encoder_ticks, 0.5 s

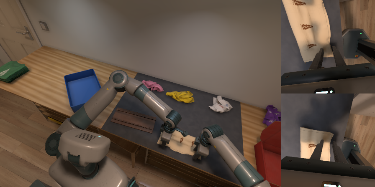R joints 130 66 -121 123 -74 86 -46, 471 -370 930, 0 1 -100, -99 -15 0, 36. L joints 115 -8 -100 96 114 -75 16, 439 -183 929, 0 0 -100, -99 -14 0, 36. Torso joints 571. Base. Camera -1 -242 1820, 59 33 -74, 52 -85 3
3526,2795,667,3445,1210,3026,1524,36,3359,1961,915,3138,3346,1191,2235,36,571,0,0,2048

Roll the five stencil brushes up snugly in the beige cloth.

3520,2792,664,3450,1198,3023,1531,36,3356,1957,911,3138,3343,1191,2238,36,571,0,0,2048
